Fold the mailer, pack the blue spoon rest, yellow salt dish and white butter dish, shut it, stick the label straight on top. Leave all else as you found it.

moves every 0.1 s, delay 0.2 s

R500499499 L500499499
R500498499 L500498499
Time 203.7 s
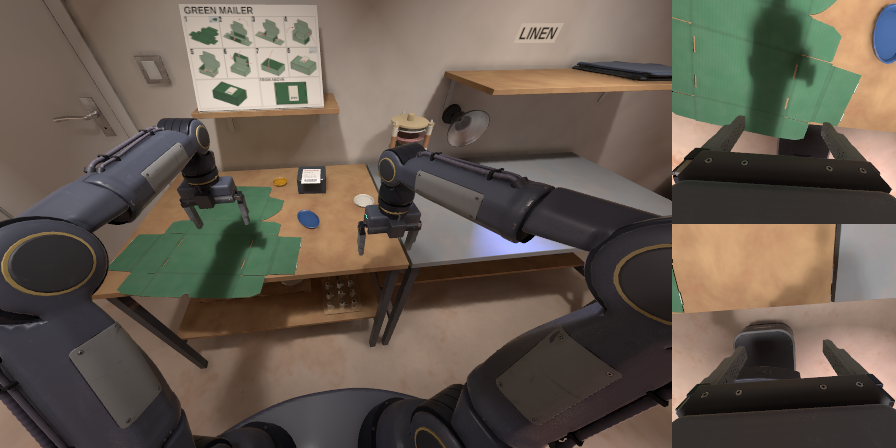C543 R529607342500600500599500513110e568537275 L424601360500600500599500513110e423545281

R500494499e500495501 L500494499e500495501
R500488499e500488501 L500488499e500489501
R500482499e499482501 L500482499e500482501
R500478499e499479501 L500478499e500479501
R500474499e500478500 L500473499e501478501
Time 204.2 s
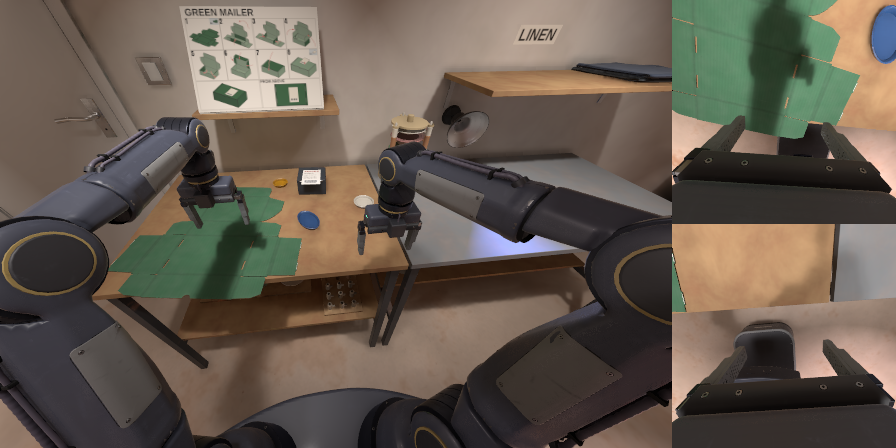C543 R529607342500600500599500513110e568536275 L424601360500600500599500513110e423543281

R500472499e500478500 L500472499e501478501
R500475499e500479500 L501476499e500479501
R500477499e500478501 L501477499e500479501
R500478499e500478501 L500477499e500478501
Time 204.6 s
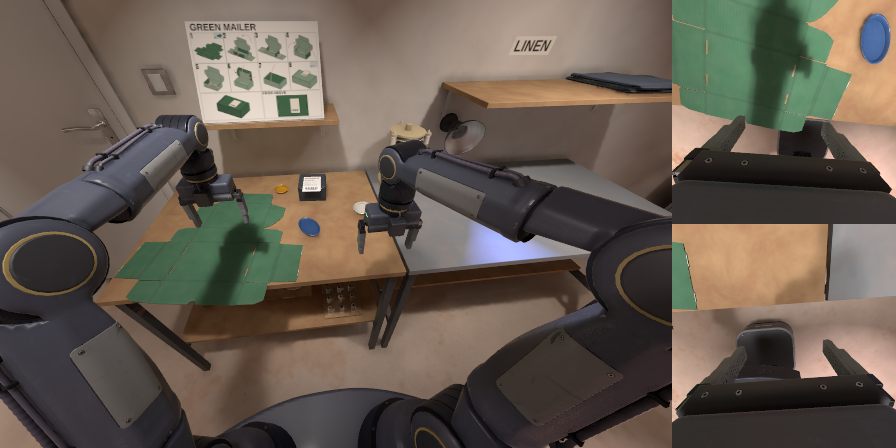C543 R529606342500600500599500513110e568537275 L424600360500600500599500513110e423544281

R501477499e499478501 L500477499e500478501
R500478499e499478501 L500478499e500478501
R500478499e499478501 L500478499e500478501
R500477499e500478501 L500477499e500478501
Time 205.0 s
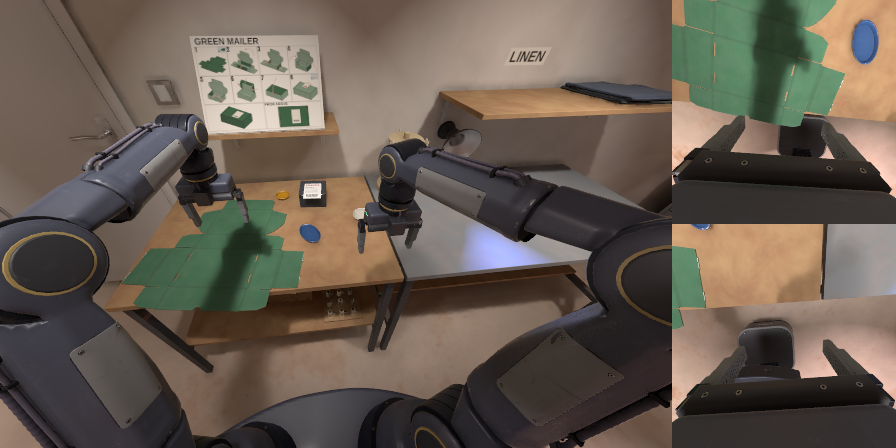C543 R529605342500600500599500513110e568537275 L424599360500600500599500513110e423544281

R500478499e500478501 L500478499e500478501
R500479499e500478501 L500478499e500479501
R500479499e499478501 L500478499e500479501
R501477499e499478501 L500477499e500479501
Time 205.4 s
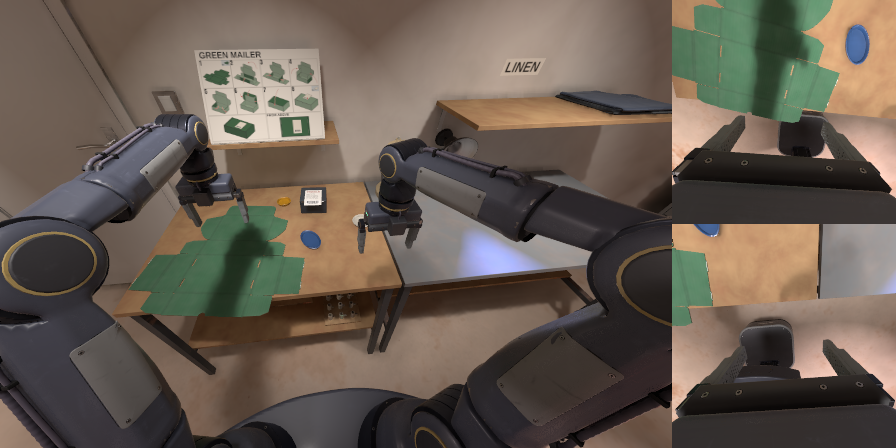C543 R529605342500600500599500513110e568536275 L424600360500600500599500513110e423543281

R500477499e500478501 L500477499e500478501
R500477499e500478501 L500477499e500479501
R500477499e499478501 L500477499e500478501
R500478499e499478501 L500478499e500478501
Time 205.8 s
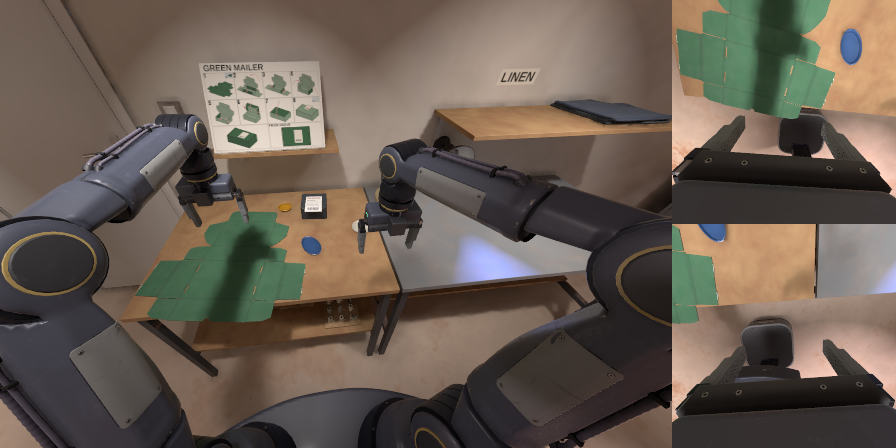C543 R529605342500600500599500513110e568537275 L424600360500600500599500513110e423544281

R500480499e500478501 L501480499e500478501
R500483499e500478502 L501483499e500478501
R501489499e499484502 L500489499e500484501
hold
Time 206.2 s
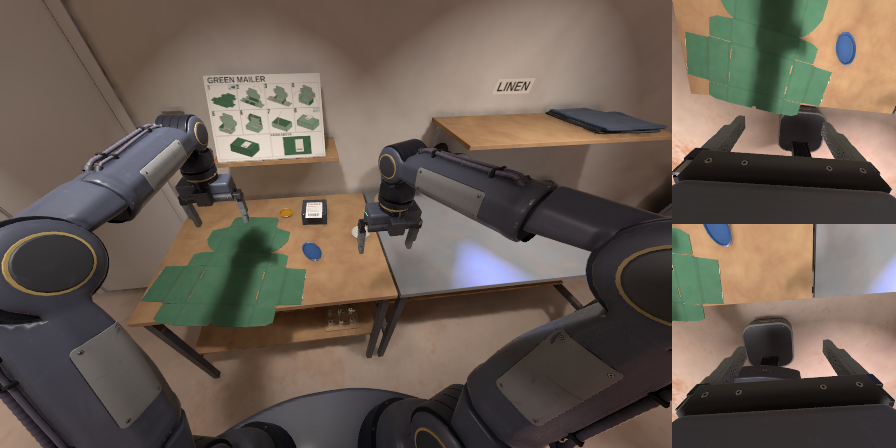C543 R529606342500600500599500513110e568536275 L424600360500600500599500513110e423543281

R500498499
hold
hold
hold
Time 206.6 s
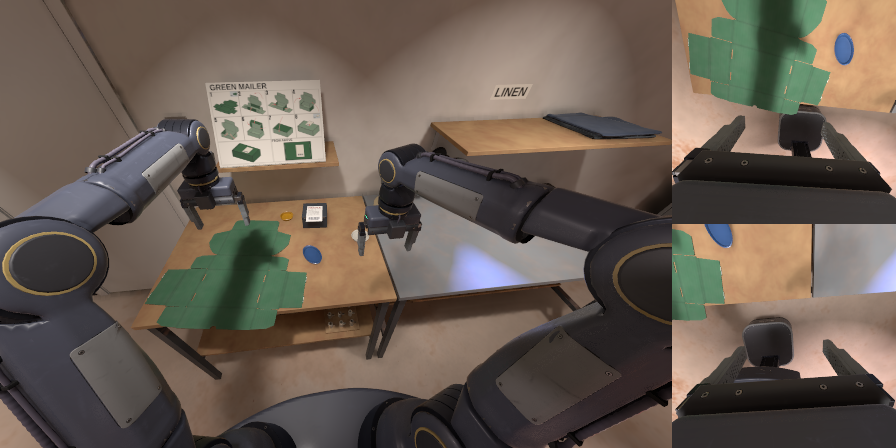C543 R529608342500600500599500513110e568537275 L424602360500600500599500513110e423545281

hold
B502504501
B506513502
L499499499 B512524504
B517534505
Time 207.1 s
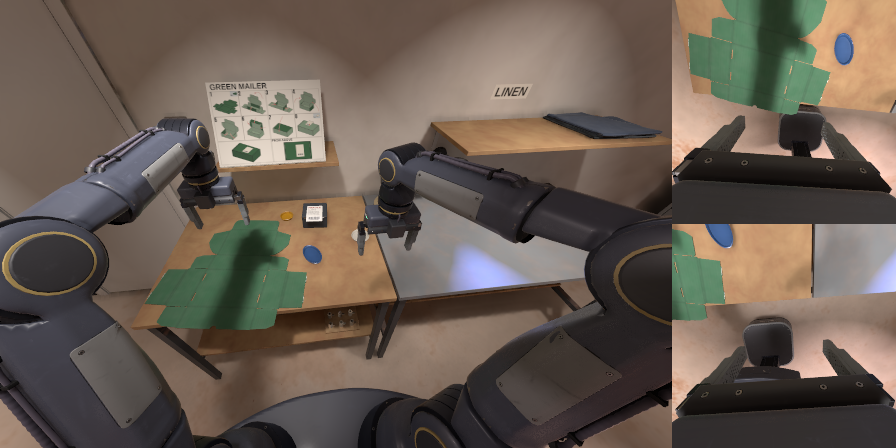C543 R529607342500600500599500513110e567537275 L424601360500600500599500513110e422545281

B521543507
B524550507
B527556509
B530561509
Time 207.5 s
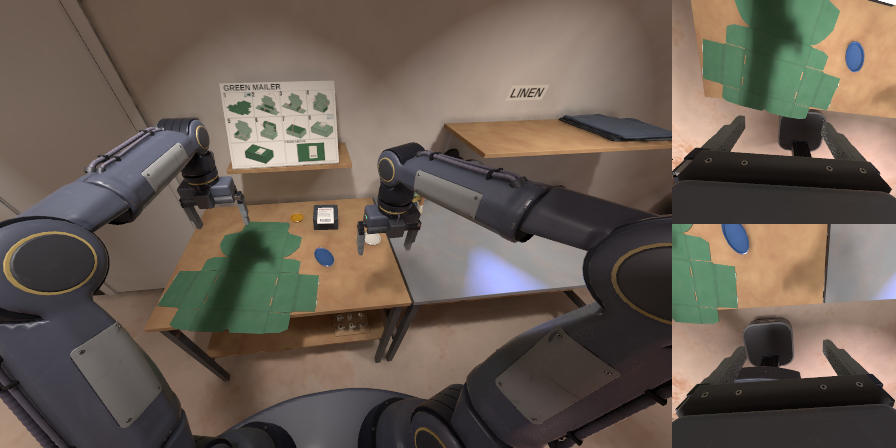C543 R528607342500600500599500513110e564537276 L423601360500600500599500513110e420545282

B530563510
B531564510
B530564510
B528559509
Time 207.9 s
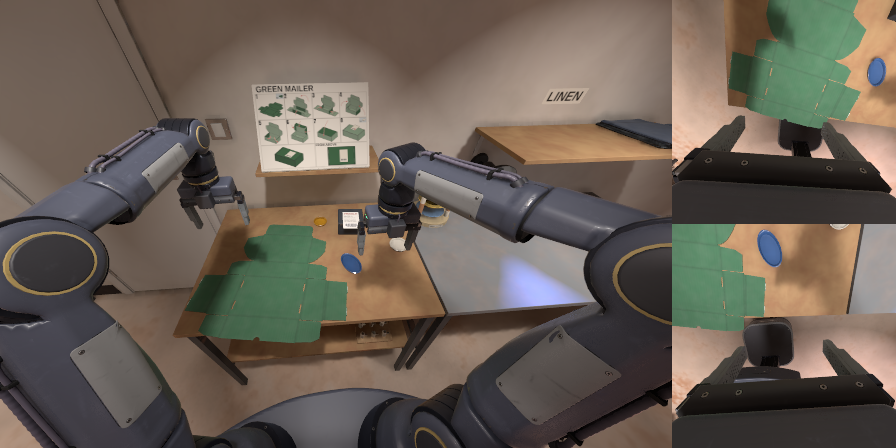C543 R529607342500600500599500513110e563537276 L424601360500600500599500513110e419544282

B526555509
B523547508
B520541507
B516532505
